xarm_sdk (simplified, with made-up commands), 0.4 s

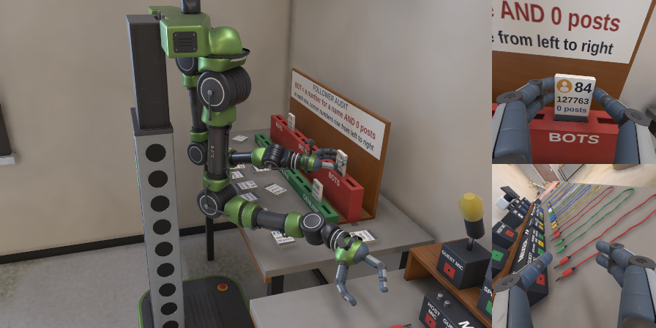R 326 -681 95, -9 -92 -37, -83 27 -49, 65, tips 0 -42 145, 12 41 147, -12 41 147. L 527 -135 194, 100 -1 -1, -1 -100 0, 53, tips 0 36 145, 12 -35 147, -12 -35 147. Base. Camera -199 -1367 824, 26 87 -43, 96 -29 1
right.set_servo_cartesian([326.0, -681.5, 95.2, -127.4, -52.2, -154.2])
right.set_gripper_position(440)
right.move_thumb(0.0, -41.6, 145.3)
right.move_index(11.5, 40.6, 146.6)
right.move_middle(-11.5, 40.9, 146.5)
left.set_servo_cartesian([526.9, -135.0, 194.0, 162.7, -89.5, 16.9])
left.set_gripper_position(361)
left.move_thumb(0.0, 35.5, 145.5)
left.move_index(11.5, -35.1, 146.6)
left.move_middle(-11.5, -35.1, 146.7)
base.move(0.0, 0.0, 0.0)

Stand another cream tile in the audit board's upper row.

right.set_servo_cartesian([326.1, -681.5, 95.1, -127.4, -52.2, -154.2])
right.set_gripper_position(441)
right.move_thumb(0.0, -41.9, 145.3)
right.move_index(11.5, 41.0, 146.7)
right.move_middle(-11.5, 40.4, 146.6)
left.set_servo_cartesian([527.1, -135.2, 179.7, 160.8, -89.5, 18.8])
left.set_gripper_position(257)
left.move_thumb(0.0, 25.8, 144.0)
left.move_index(11.5, -27.2, 145.5)
left.move_middle(-11.5, -27.2, 145.7)
